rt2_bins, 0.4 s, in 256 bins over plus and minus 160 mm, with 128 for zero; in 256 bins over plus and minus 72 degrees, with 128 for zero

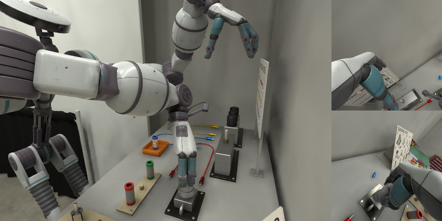R 752 -24 971, 1 2 -100, 44 -90 -1, 38, tips 23 29 153, 30 86 154, 5 87 155. L 820 205 1332, 0 0 -100, -100 0 0, 119, tips 22 14 152, 30 -130 154, 6 -130 154. Base. Camera 940 -489 1334, -46 84 -29, 88 47 -4

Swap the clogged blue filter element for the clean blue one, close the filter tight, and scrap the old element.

0 128 125 128 128 128 44 207 128 128 128 128 128 128 128 128 128 128 128 128 128 128 128 0 128 128 128 128 128 128 128 128 128 128 128 128
